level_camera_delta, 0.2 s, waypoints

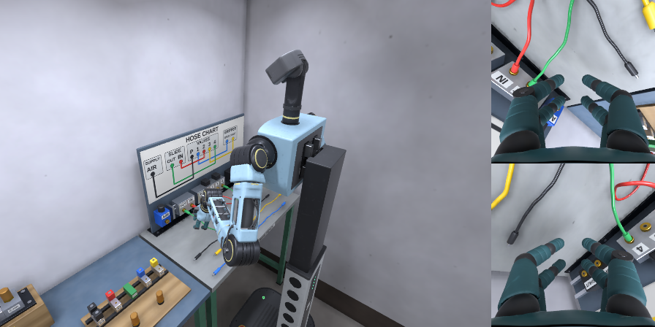R 69 769 1243, -35 89 28, -93 -33 -14, 24, tips 19 -20 131, 19 20 131, -19 21 131, -19 -20 131. L -189 767 881, -34 89 30, 15 37 -92, 25, tips 19 20 131, 19 -21 131, -19 -21 131, -19 20 131. Base. Camera 892, 2 45 89, 100 -4 0

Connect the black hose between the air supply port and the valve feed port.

R556510506480545497501t500500500i500500500m500501500r500500500 L519509457503456479501t500500500i500499500m500500500r500500500 B500500500
